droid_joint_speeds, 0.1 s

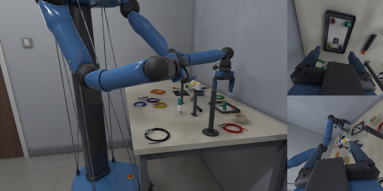R joints -12 24 81 84 -89 -19, 530 106 301, -16 98 -9, 56 2 -83, 94. L joints 38 34 64 -1 -99 -78, 512 564 104, -2 2 -100, -63 -77 -1, 94. Torso joints 730. Base. Camera 905 -506 392, -68 67 -28, 71 71 -3

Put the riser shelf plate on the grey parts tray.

[0.00, -0.01, 0.01, 0.00, 0.00, 0.00, 0.00, 0.00, 0.01, 0.19, 0.00, -0.20, 0.00, 0.00, 0.000, 0.000, 0.000, 0.00]
